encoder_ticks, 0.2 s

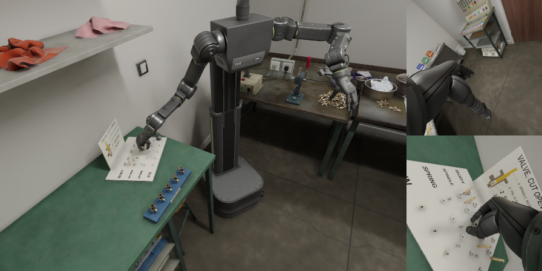R joints -29 10 57 97 -5 -70 51, 68 -617 59, -17 4 -99, -17 -98 -1, 5, tips 12 27 104, 13 52 105, 5 37 62, -8 34 55, -18 33 50. L joints 80 60 -87 118 50 -69 64, 523 221 316, 0 0 -100, -100 0 0, 81, tips 13 10 103, 18 -89 104, 3 -90 105, -11 -90 102, -24 -88 86. Torso joints 930. Base. Camera 1047 -675 880, -71 30 -64, 44 90 -6
1713,2156,2694,3154,1993,1250,2623,5,12,27,104,13,52,105,5,37,62,-8,34,55,-18,33,50,2957,2735,1058,3386,2618,1267,2781,81,13,10,103,18,-89,104,3,-90,105,-11,-90,102,-24,-88,86,930,0,0,2048

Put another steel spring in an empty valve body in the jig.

1715,2156,2693,3144,1986,1256,2626,5,13,27,105,12,52,105,5,37,62,-8,34,55,-17,33,50,2957,2736,1058,3387,2618,1267,2781,81,13,10,103,18,-89,104,3,-90,105,-11,-90,102,-24,-88,86,930,0,0,2048
